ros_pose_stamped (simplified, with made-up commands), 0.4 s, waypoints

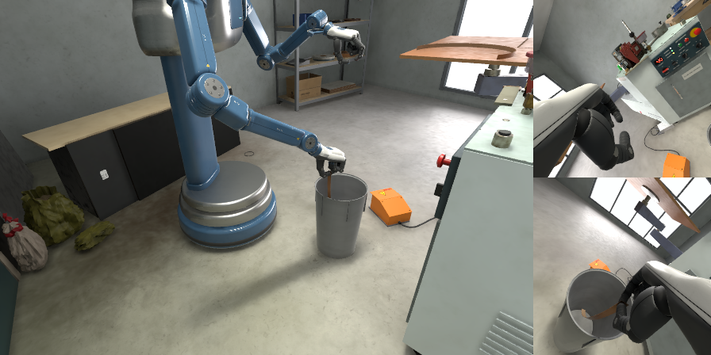R 630 -203 493, 11 10 -99, 80 58 15, 0, tips 26 56 154, 27 73 156, 9 64 89, -14 61 80, -31 60 72. L 696 167 929, 36 -5 -93, -86 37 -35, 11, tips 25 -43 155, 25 -90 157, 9 -62 105, -14 -57 94, -30 -56 84. Camera 634 -1420 1204, -21 83 -51, 97 22 -5
right_pose: {position: {x: 0.6302, y: -0.2029, z: 0.4929}, orientation: {x: 0.451, y: 0.889, z: 0.069, w: 0.026}}
right_gripper: {position: 0.0000}
right_thumb: {thumb_x: 0.0256, thumb_y: 0.0557, thumb_z: 0.1539}
right_index: {index_x: 0.0272, index_y: 0.0727, index_z: 0.1564}
right_middle: {middle_x: 0.0093, middle_y: 0.0641, middle_z: 0.0892}
right_ring: {ring_x: -0.0143, ring_y: 0.0610, ring_z: 0.0796}
right_little: {little_x: -0.0314, little_y: 0.0598, little_z: 0.0723}
left_pose: {position: {x: 0.6965, y: 0.1674, z: 0.9289}, orientation: {x: -0.548, y: 0.815, z: -0.124, w: 0.139}}
left_gripper: {position: 0.0113}
left_thumb: {thumb_x: 0.0248, thumb_y: -0.0433, thumb_z: 0.1549}
left_index: {index_x: 0.0246, index_y: -0.0903, index_z: 0.1569}
left_middle: {middle_x: 0.0089, middle_y: -0.0615, middle_z: 0.1049}
left_ring: {ring_x: -0.0139, ring_y: -0.0573, ring_z: 0.0937}
left_little: {little_x: -0.0300, little_y: -0.0558, little_z: 0.0843}

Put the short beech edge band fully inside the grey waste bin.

right_pose: {position: {x: 0.6478, y: -0.1695, z: 0.4049}, orientation: {x: 0.450, y: 0.892, z: 0.044, w: 0.016}}
right_thumb: {thumb_x: 0.0278, thumb_y: 0.0619, thumb_z: 0.1509}
right_index: {index_x: 0.0280, index_y: 0.0673, index_z: 0.1536}
right_middle: {middle_x: 0.0093, middle_y: 0.0642, middle_z: 0.0893}
right_ring: {ring_x: -0.0148, ring_y: 0.0607, ring_z: 0.0798}
right_little: {little_x: -0.0309, little_y: 0.0599, little_z: 0.0725}
left_pose: {position: {x: 0.6964, y: 0.1676, z: 0.9290}, orientation: {x: -0.548, y: 0.815, z: -0.125, w: 0.139}}
left_index: {index_x: 0.0249, index_y: -0.0894, index_z: 0.1568}
left_middle: {middle_x: 0.0088, middle_y: -0.0618, middle_z: 0.1050}
left_ring: {ring_x: -0.0140, ring_y: -0.0578, ring_z: 0.0930}
left_little: {little_x: -0.0299, little_y: -0.0560, little_z: 0.0839}
